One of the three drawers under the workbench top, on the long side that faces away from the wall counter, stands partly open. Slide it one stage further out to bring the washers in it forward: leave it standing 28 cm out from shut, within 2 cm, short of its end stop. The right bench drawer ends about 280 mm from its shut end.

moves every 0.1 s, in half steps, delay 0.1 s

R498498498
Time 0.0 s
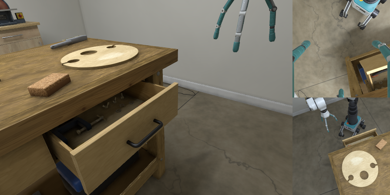C529 R576534395500600500400500501175t500404700i583548700m417548700e652437355

R492502492500502502500t500506500i495497500m505497500
R483512485498504506500t500512500i490494500m510494500
R468526472499506514500t500512500i490494500m510494500
R454538458497510522500t500511500i491495500m509495500
R441550447497514528500t500511500i490495500m510495500
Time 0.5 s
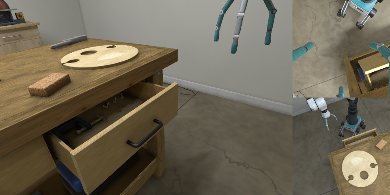C529 R574536393497600499400497503158t500415700i574542700m426542700e653438355

R431560439496516534500t500511500i490495500m510495500
R424568434496518536500t500511500i491495500m509495500
R420570432496518538500t500511500i491494500m509494500
R418570432496520538500t500511500i491494500m509494500
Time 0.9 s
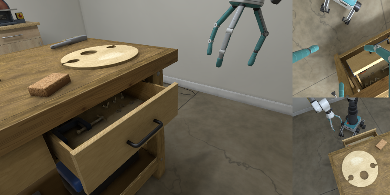C529 R561547383478598499403478513131t500429700i562536700m438536700e657445358

R418572432494518540500t500511500i491494500m510494500e497546520
R417574434494518540500t500511500i490495500m510494500e457504518
R415574436494518540500t500511500i490495500m510494500e419472518
R415574438496518538500t500511500i490494500m510494500e387470522
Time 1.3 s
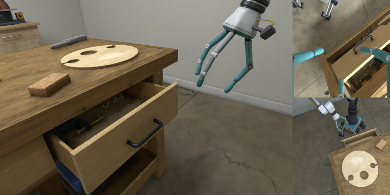C529 R546559372456590500413457524104t500443700i551529700m449529700e654450361

R415574442496520538500t500510500i490494500m510495500e383502530
R426566456498518534500t500505499i493496499m507496499e406536533
R440548467497514528500t500516498i480489497m520489497e454564532
R455536476499510522500t500501500i499499500m501499500e502586530
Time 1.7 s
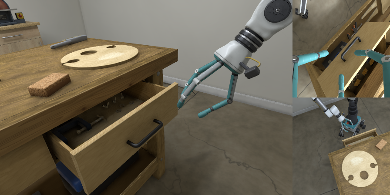C529 R530572362437578503428440535077t500456700i539522700m461522700e633447366

R463530480499508518500e521596527
R467534480499508516500e523596525
R459538482499508516500e517610521
R449544483499510520500e521638517
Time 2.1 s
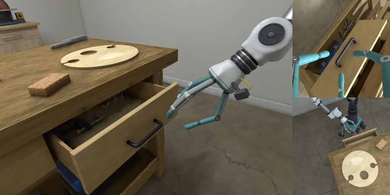C529 R522578359429570506437433539073t500457700i537521700m463521700e633462371

R449542485499510520500e525638511
R459534490499508516500e522618503
R476518497501506510500e520572499
hold
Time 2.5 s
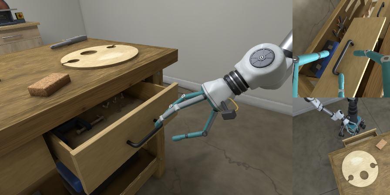C529 R514584357422562509447427543074t500457700i538521700m463521700e635483373

R496500498
hold
hold
hold
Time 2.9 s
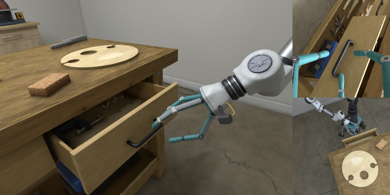C529 R512585357421560511449426543074t500457700i538521700m463521700e636487373

hold
R496498496
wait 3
R496498498t500501500i499500500m501500500
R490502499t500505500i495498500m504498500
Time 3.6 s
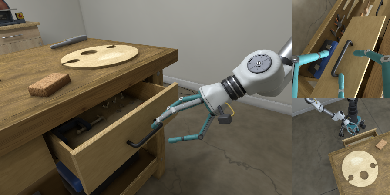C529 R512585356421560511449426543074t500457700i538521700m463521700e636487373

R478508501e498524500
R464518502t500505500i496497500m504497500e490540501
R454526504t500505500i496497500m504497500e478548501
R452532502t500505500i496497500m504497500e466546500
